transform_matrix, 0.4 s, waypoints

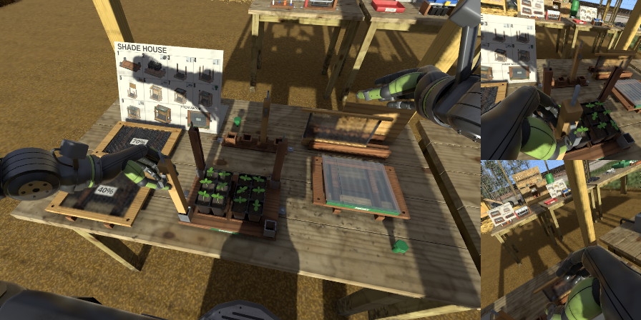R 524 -167 367, 57 58 -58, 71 -70 0, 43, tips 16 18 124, 21 75 125, 4 76 126, -13 76 122, -28 78 109. L 346 226 205, 3 -70 -71, -100 -3 -1, 17, tips 15 -31 124, 21 -62 125, 4 -63 125, -13 -57 122, -28 -59 109. Base. Head 11 50. Camera 97 15 607, 63 12 -76, 19 -98 0
right matrix: 0.405 0.714 0.571 0.524 0.419 -0.700 0.579 -0.167 0.813 0.005 -0.583 0.367; gripper: 0.043; thumb: 0.016 0.018 0.124; index: 0.021 0.075 0.125; middle: 0.004 0.076 0.126; ring: -0.013 0.076 0.122; little: -0.028 0.078 0.109
left matrix: 0.019 -0.999 0.028 0.346 -0.711 -0.033 -0.703 0.226 0.703 -0.007 -0.711 0.205; gripper: 0.017; thumb: 0.015 -0.031 0.124; index: 0.021 -0.062 0.125; middle: 0.004 -0.063 0.125; ring: -0.013 -0.057 0.122; little: -0.028 -0.059 0.109
base: 0.000 0.000 0.000
head: 0.192 0.868

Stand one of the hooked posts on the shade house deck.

right matrix: 0.405 0.714 0.571 0.525 0.418 -0.700 0.579 -0.167 0.813 0.004 -0.582 0.367; index: 0.021 0.076 0.125
left matrix: 0.009 -1.000 0.027 0.347 -0.718 -0.025 -0.696 0.224 0.696 -0.013 -0.718 0.180; gripper: 0.002; thumb: 0.017 -0.045 0.119; index: 0.021 -0.054 0.123; middle: 0.004 -0.058 0.124
